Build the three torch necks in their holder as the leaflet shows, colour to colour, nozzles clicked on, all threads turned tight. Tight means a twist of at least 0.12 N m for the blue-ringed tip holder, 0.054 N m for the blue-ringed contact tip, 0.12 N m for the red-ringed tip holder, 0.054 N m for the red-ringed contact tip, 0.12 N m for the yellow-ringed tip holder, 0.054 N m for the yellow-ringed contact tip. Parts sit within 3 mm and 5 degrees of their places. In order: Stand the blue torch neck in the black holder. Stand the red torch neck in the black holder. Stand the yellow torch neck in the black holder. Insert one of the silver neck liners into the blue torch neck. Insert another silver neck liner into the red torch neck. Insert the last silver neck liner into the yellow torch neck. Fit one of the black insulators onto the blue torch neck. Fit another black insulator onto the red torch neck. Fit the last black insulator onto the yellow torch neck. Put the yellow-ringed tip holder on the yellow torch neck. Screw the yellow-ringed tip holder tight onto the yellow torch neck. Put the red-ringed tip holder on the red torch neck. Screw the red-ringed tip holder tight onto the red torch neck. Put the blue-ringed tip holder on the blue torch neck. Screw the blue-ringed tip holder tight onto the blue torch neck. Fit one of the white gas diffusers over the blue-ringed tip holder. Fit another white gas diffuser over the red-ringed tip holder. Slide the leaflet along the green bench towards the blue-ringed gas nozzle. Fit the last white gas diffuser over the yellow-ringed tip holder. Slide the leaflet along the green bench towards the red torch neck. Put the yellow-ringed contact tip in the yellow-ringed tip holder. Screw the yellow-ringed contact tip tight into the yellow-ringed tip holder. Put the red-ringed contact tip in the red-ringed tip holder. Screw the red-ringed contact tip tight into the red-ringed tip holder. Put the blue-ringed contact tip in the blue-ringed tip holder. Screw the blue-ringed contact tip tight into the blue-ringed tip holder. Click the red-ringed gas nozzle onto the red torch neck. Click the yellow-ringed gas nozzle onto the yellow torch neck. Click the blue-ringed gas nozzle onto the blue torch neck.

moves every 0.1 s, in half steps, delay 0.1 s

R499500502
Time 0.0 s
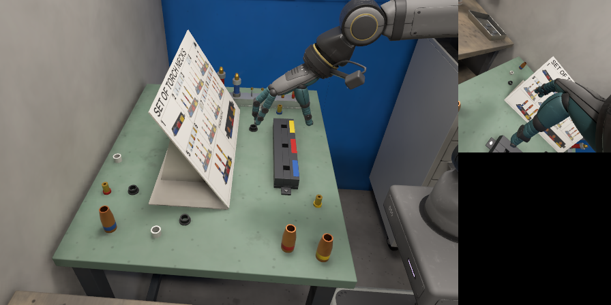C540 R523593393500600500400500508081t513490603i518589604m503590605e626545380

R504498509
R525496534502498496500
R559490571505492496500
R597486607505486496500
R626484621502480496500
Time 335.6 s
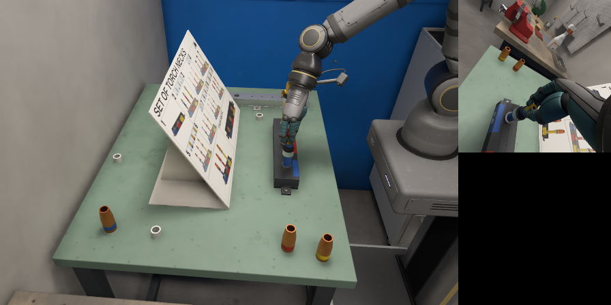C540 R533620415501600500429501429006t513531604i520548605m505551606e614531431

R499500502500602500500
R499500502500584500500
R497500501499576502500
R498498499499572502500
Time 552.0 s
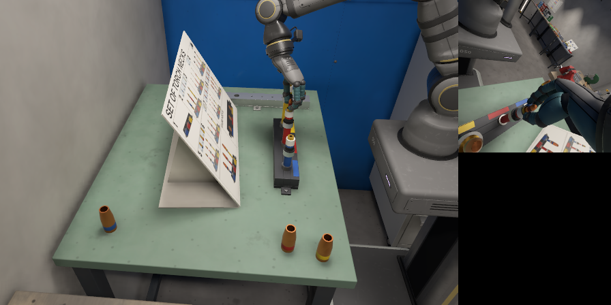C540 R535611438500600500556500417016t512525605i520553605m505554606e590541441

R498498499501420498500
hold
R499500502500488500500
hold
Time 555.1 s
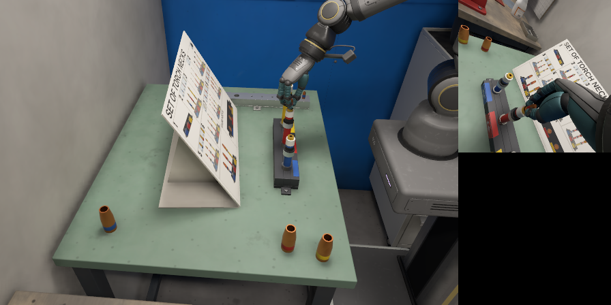C540 R536611438501600500402501480001t513532604i520547606m506546606e628530426

R496496498501614503500e522514409
R496496498501614503500
R496498498501618503500
R498500499502626501500e459556346
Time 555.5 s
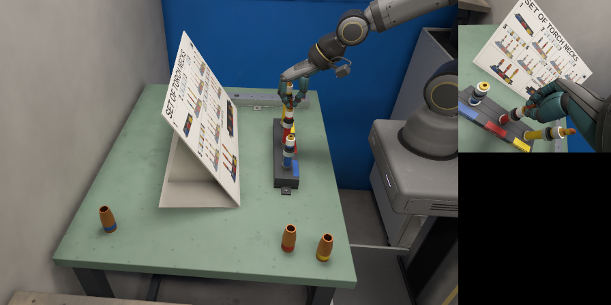C540 R535610437500600499410500544001t513532604i520547606m506546606e630533410

R497502501501632498500
R497504501501638498500
R497506501500640500500
R497504501500640500500
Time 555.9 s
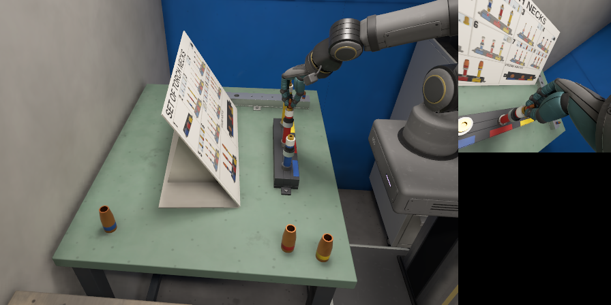C540 R535611437500600500466500594001t513532604i520547606m506546606e618545387

R499502502500640500500
R498500504500640500500
R498500504500636500500
R498500504500600500500
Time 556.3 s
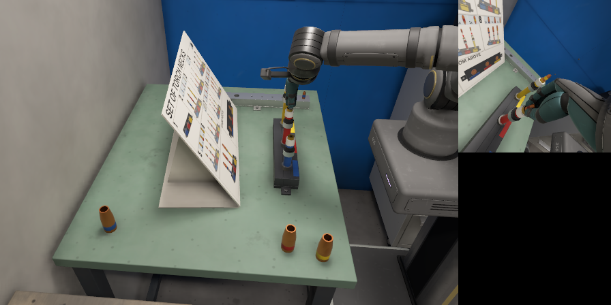C540 R535611437500600501544499590001t513532604i520547606m506546606e598559382

hold
hold
R499498502497504501500
hold
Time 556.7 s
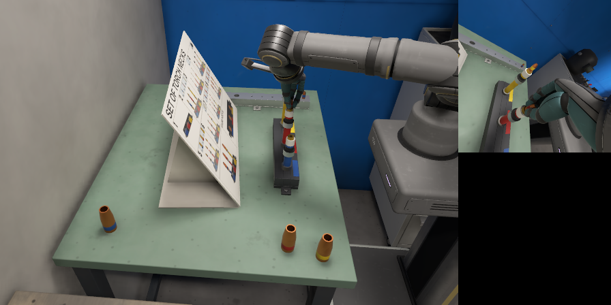C540 R535611437501600501565499576001t513532604i520547605m506546606e591562384

hold
hold
R499498502499454502500t500506498i499497499m500497499
R500498500499410502500t500501500i500499500m500499500
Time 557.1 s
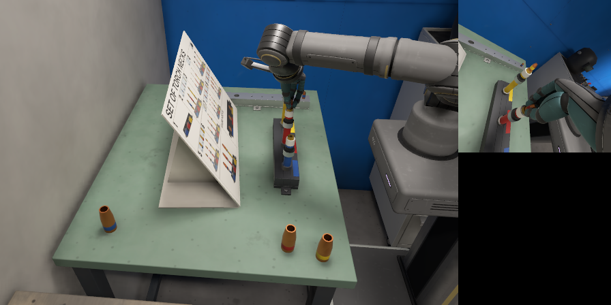C540 R535611437501600500565499576001t513532604i520547605m506546606e592561384

R500498500499372502500t500499500i500501500m500501500
R502498501500360500500t500499500i500501500m500502500
R501498503500358500500t499498500i500502500m500503500
R502498501500356500500t500498500i500503500m500504500
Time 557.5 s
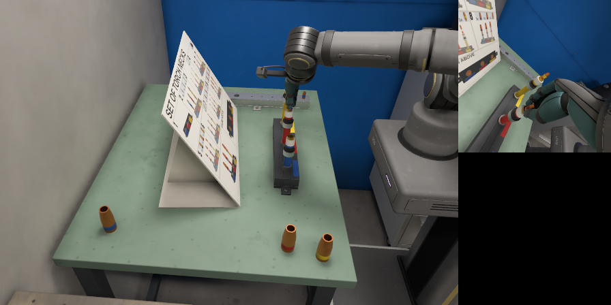C540 R535611437500600500504500600005t513530605i520549606m506547606e611551383

R502498501500356500500t500494499i500506499m500508499
R502498501500360500500t500496500i500504500m500506500
R501502503500368500500t500497500
R501504503500376500500m500501500
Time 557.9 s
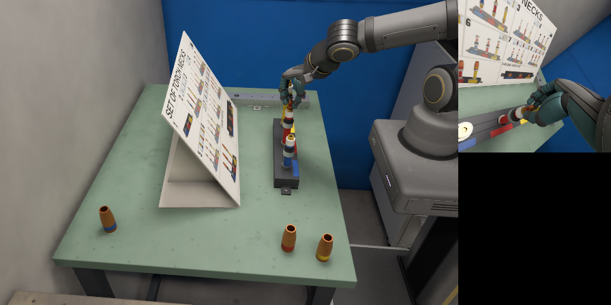C540 R535610437500600500424500565016t513525605i520554606m506554606e627536402

R500508504500382500500
R500508504500388500500
R499506506502390501500
R499504506502382501500
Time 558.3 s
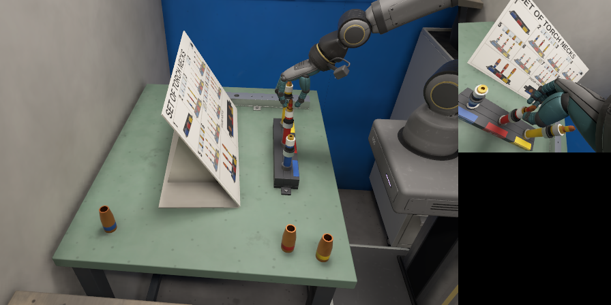C540 R535611437500600499401500512016t513525605i520554606m506554605e630530423

R497500505502372501500
R495498504499362502500
R495496504499360502500
R496496503499358502500
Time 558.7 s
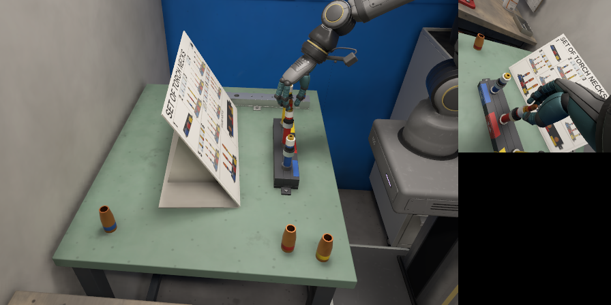C540 R535611437501600500423501436016t513525605i520554606m506554605e619530432

R498498504500360500500
R498498504500358500500
R498500504498360499500
R499500502499360497500
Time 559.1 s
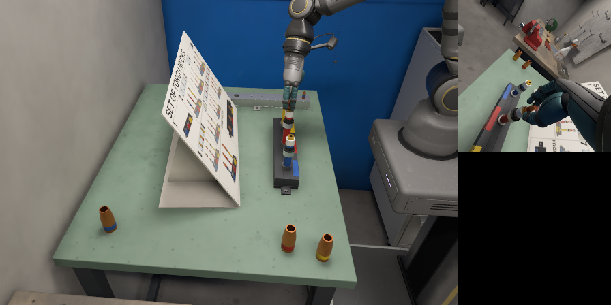C540 R535611438499600501484501401016t513525605i520554606m506554605e601535437

R499500502501360498500
R499498502501360498500
R497498501500368500500
R497498501500406500500
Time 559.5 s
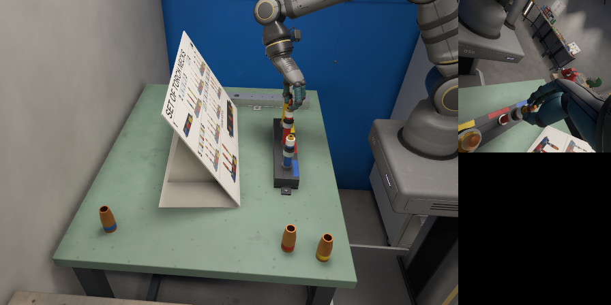C540 R535611438500600500567500426016t513525605i520554606m506554605e588542439

R498500499500450500500
hold
R502500501501496498500
hold
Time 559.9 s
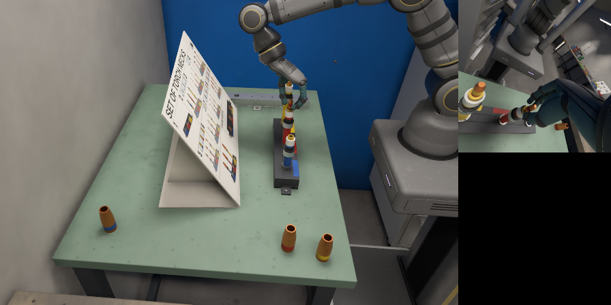C540 R535611438500600500582500442016t513525605i520554606m506554605e586543438

hold
hold
Rt500506500i500493500m500495500
hold
Rt500506500i500492499m500495500
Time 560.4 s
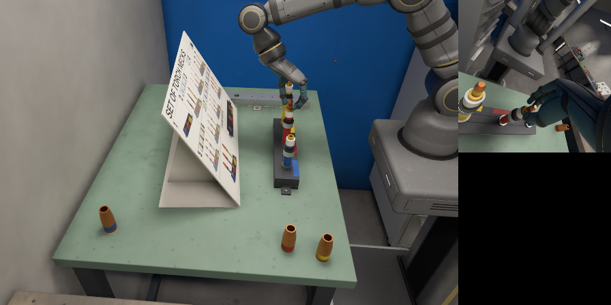C540 R535611438500600500582500443009t513529605i521549606m506551605e585543438

Rt500506500i499492499m500495500
Rt500504500m500495500
Rt500503499i499498499m500499499
Rt500507497i499498498m499498498
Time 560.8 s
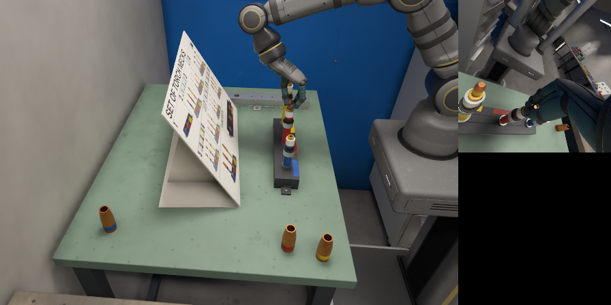C540 R535611438500600500582500442003t513530606i520544606m506548606e585543438

Ri499499499
R499500502500524500500t501508498i499496499m500496499
R500498500499568502500
R501498503499610502500
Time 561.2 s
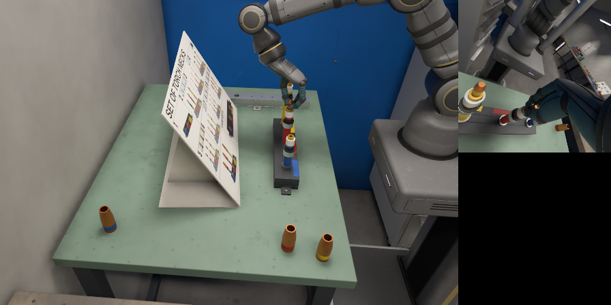C540 R535611438500600500574500433002t513532605i520544606m506548606e587543438

R501500503499634502500
R501500503500642500500
R502500501498644499500
R502500501497644501500
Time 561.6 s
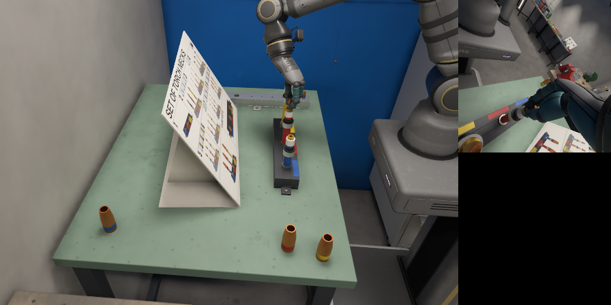C540 R535611438500600501516501401002t512532605i520544606m506548606e598536438

R502500501499644502500
R502500501499644502500
R502500501500644500500
R502500501500642500500
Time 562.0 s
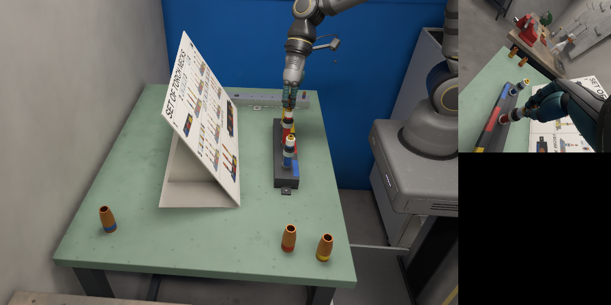C540 R535611438500600500431501428002t512532605i520544606m506548606e616530433

R503500499500636500500
R501498498499630502500e574504444
R498498499500620504500
R496498498501612503500e522514405
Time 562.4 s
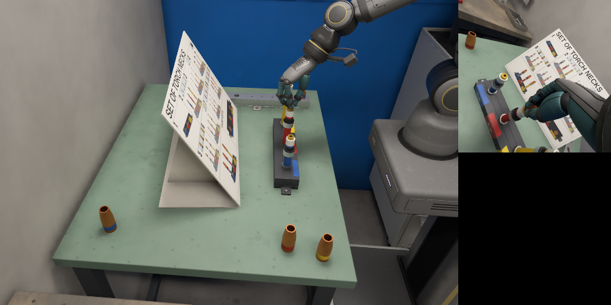C540 R536611438501600499401501487002t512532605i520544606m506548606e630530425

R495498497502610501500
R496498498502616501500i500498499m499495497
R497500501500624500500
R497500501500632500500e443574346
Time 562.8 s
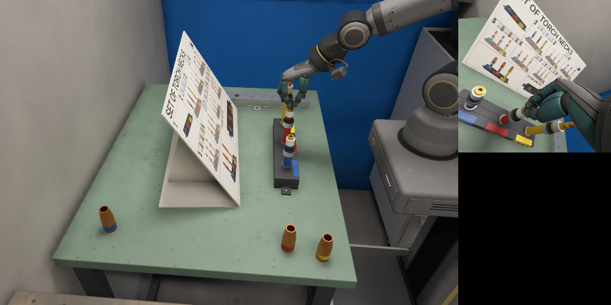C540 R535610437500600500413500549001t512532605i520543605m506549606e629535404

R497504501500640500500
R497504501500644500500
R497506501500628500500
R499504502500584500500t504506498i500501500
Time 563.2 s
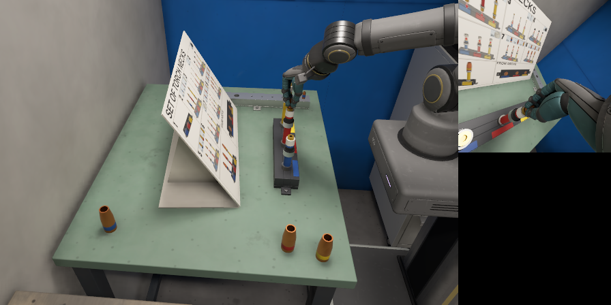C540 R535610437500600500474500596000t511533605i520542605m505549606e614549384

hold
R501502503500512500500
hold
hold
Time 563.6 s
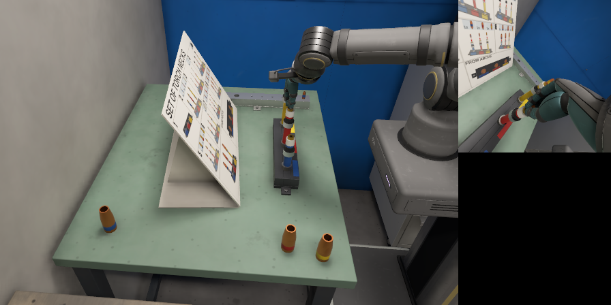C540 R535611437500600501501499600000t513533604i520541604m505549605e610553382

hold
Re502484513
Re505468528
Re507454542
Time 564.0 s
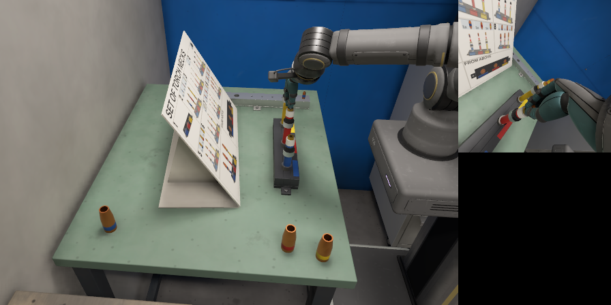C540 R535611437500600501501499600000t513533604i520541604m505549605e610551383

R499500502498498499500t501505498i500502501m500495498e507452549
R499502502498492495500t500502499i500501500m500498499e503460545
R497502501499482486500t500499500i500500499m500501500
R497502501501466473500i500501500
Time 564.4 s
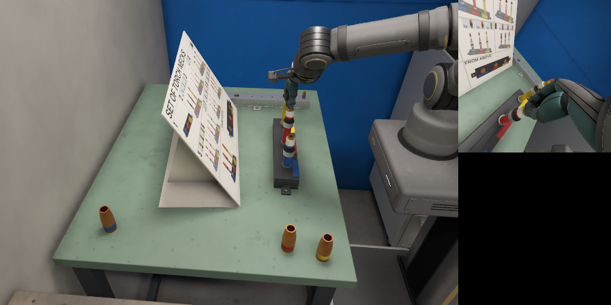C540 R535611437504600501496500600001t513532604i520541603m505550605e610545390

R495502502504454463500t501498500i500503500m500501500
R494502499509442455500t501498500i501504501m500502500
R494504499514434449500t500496500i501505501m500504500
R495504497522428446500t500491500i501514501m500509499
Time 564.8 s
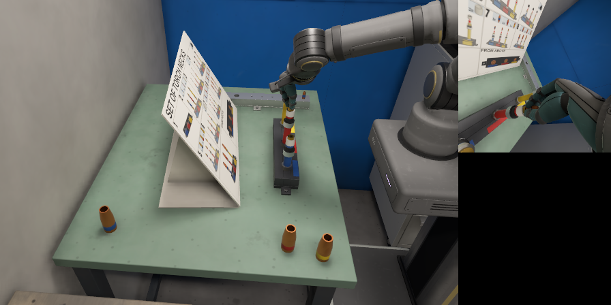C540 R535611437528595511464500593008t513529604i520546604m505554606e608543393

R496504495527426446500i501515501m500507500
R496504495534428450500t500494500i500509501m500503500e507506492
R498504495537428454500i499503501m500498500
R498504495543428459500
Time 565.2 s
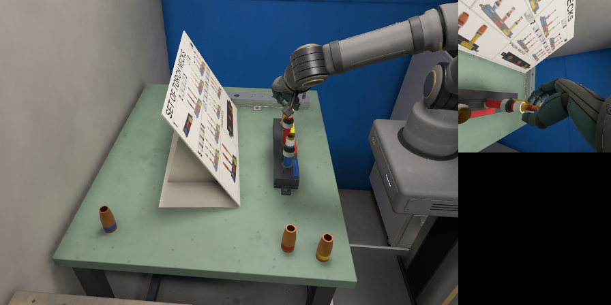C540 R535611437542580544429500570022t513522604i520557605m505558605e608544392

R501504494545428463500
R504506493551428469500
R506506494553428474500
R505506496552430480500
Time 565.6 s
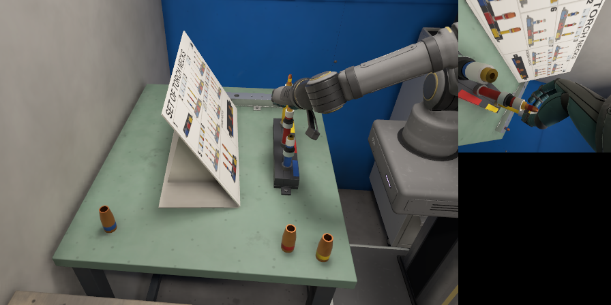C540 R535611437532558575408499540022t513522604i520557606m505557605e615547386

R505506498551436487500
R505506498546442491500
R505506498541450495500e562558449
R504506500533458498500
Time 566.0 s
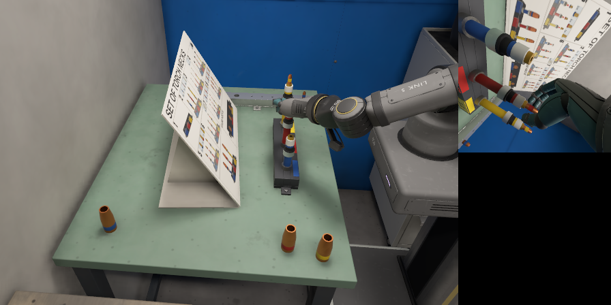C540 R535612437502530595400500502022t513522604i520557606m505557605e626555378

R504504502528466499500
R503504504521474500500
R503502504515480501500e529548477
hold
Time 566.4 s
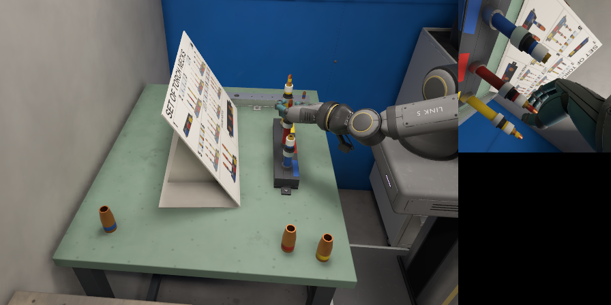C540 R535612437488519597401500488022t513522604i520557606m505557605e633565372

R501500503504494500500
hold
hold
hold
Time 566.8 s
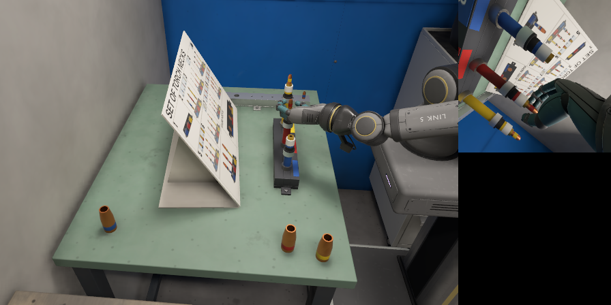C540 R535612437486517597401500485022t513522604i520557606m505557605e634566371

hold
R496500503
R495502504
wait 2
R499500502
hold
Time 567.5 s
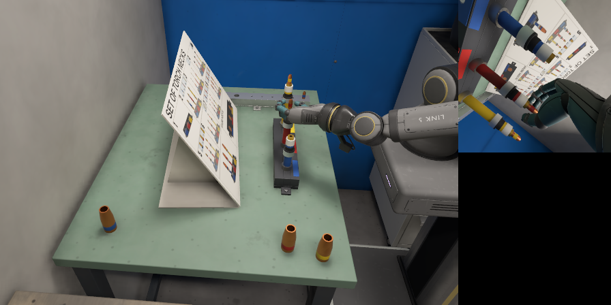C540 R535612437486517597401500485022t513522604i520557606m505557605e633567371

hold
R499498502
hold
hold
R499498502
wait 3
Rt499503500i500496500m500498500
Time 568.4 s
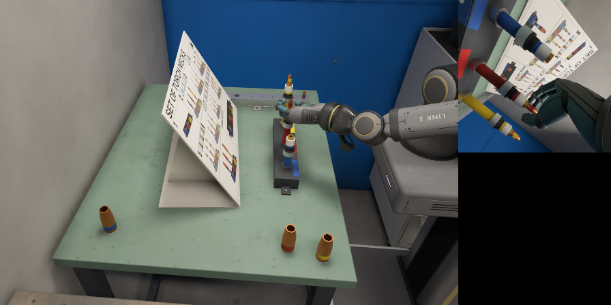C540 R535612437486517597401500485022t513522604i520557606m505557605e633566371

Rt499505500i500494500m500495500
Ri500494500
Rt500505500i500494500m500495500
Rt500504500i500494500m500495500
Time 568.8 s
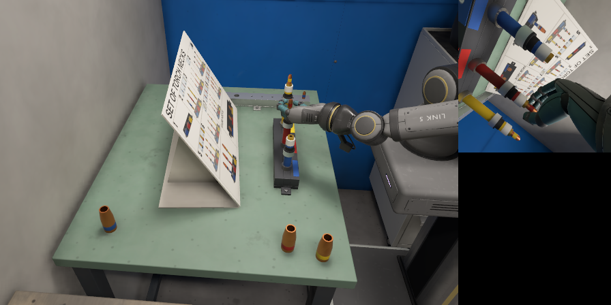C540 R535612437486517597401500485010t513528605i520550606m505551605e633566371

Rt500504500i500494499m500495500
Rt500505500i500497499m500495500
Rt500500499i500499499m500495500
Rt500499500m500495500
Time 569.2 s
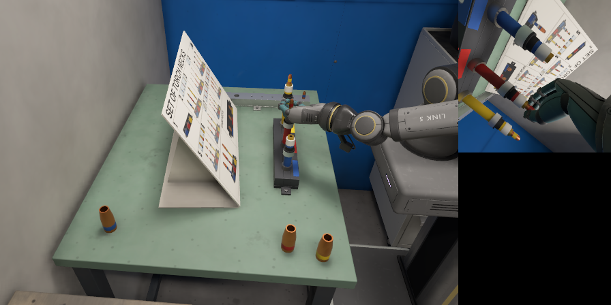C540 R535612437486517597401500485006t513528605i520548605m505545606e633566371

Rt501510497i499495498m500497498
Rt503527489i497487495m499491494
Rt506539477i496481491m499486489
Rt506537475i495479489m499484489
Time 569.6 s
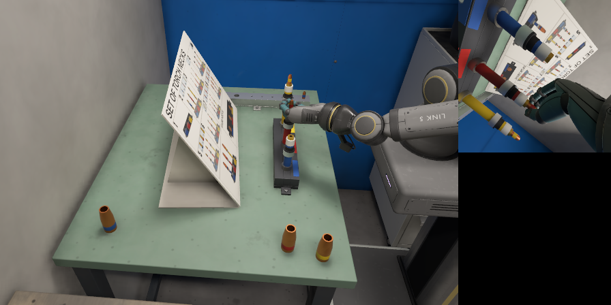C540 R535611438486517597401500486000t513538602i519545605m504540602e633566371

R499500493t505531479
R498500483500498500500t504528481i496479488m499489493
R500502475t504527482
R497502471500502500500e497474514
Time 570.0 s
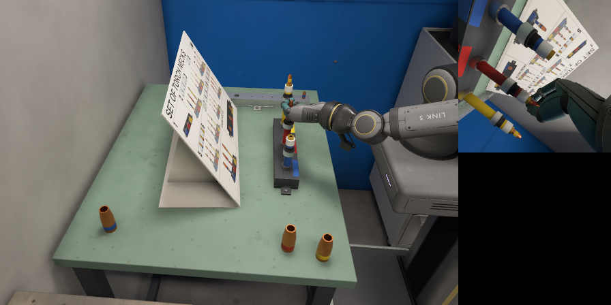C540 R536611438486517598401500486000t514540601i519545605m505538601e634566371

R491502470500522500500t504528481i495478488e456454522
R484500471500546500500t505530479i496480490
R479500472500566500500
R475502475498576499500
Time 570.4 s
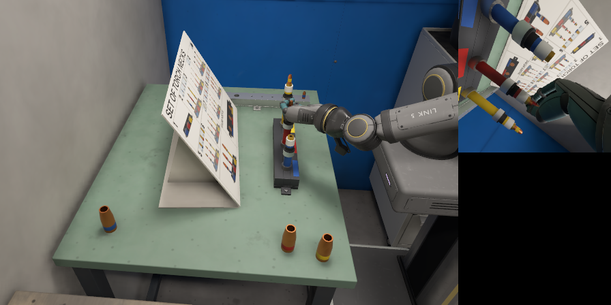C540 R535611437506517598400499507000t514539602i519545605m505538601e623560374

R475502479498578499500
R473502483496578498500
R473502487498578499500
R473504487498574499500
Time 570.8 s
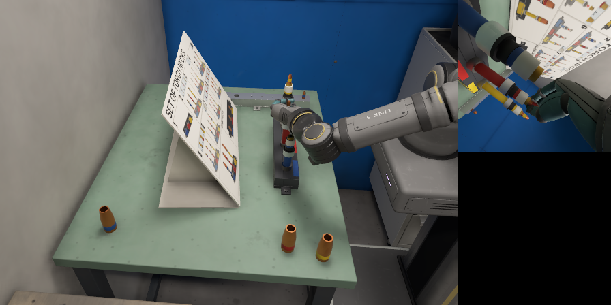C540 R535611437549517585413499550000t514538602i519544605m505538601e603564376

R476504489498552499500
R479504489498528499500
hold
hold
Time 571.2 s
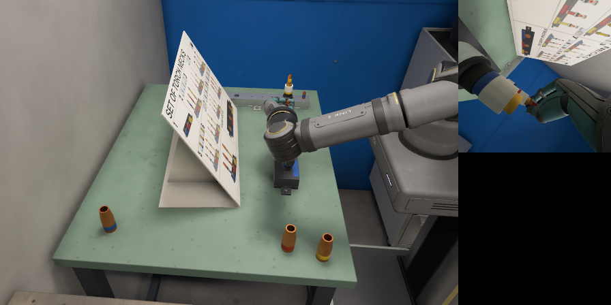C540 R535611437568518571428499569000t513538602i519544605m505537601e593569378

Rt505532477
hold
R485502490t502518491i498490496m499495497
R494502499t501500500i500499500m500499500
R498502504t500499500i500501500m500501500e503490504
Rt499499500i500501500m500502500
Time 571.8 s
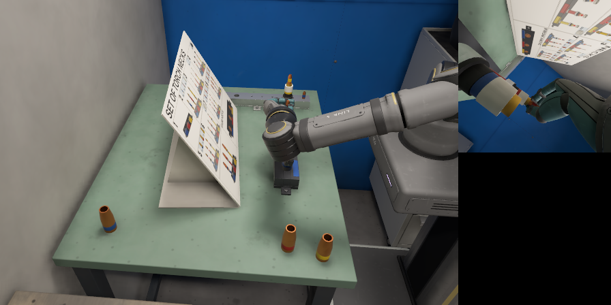C540 R534611437568518572427499569000t514535603i519545605m505538602e593569378

Rt499499499i500502499m500503499
Rt499498500i500503500m500504500
Rt499490501i500509500m501513502
Rt499489502i501509501m501515504
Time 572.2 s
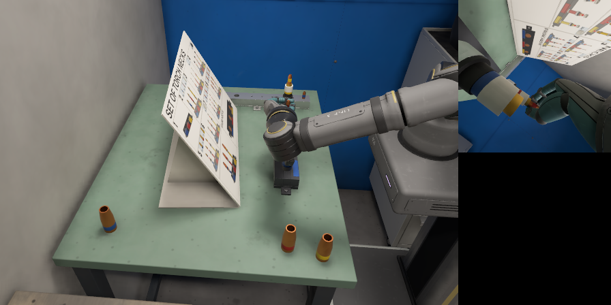C540 R535612437567518572427500569001t514532603i519549605m505543602e593568379

Rt499490501m500515503
Ri501504500m500508502
hold
R501496503
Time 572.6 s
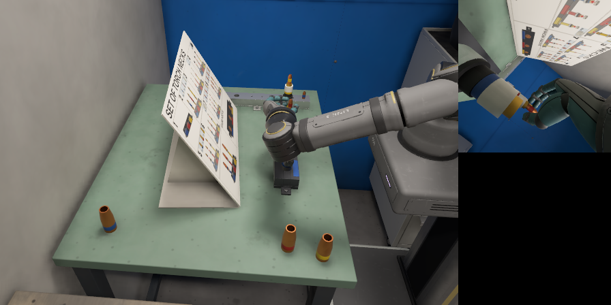C540 R534612437568518572427500569021t513523604i520556605m506557605e593568379

R501484503
R501468503
R501456503
R499452502
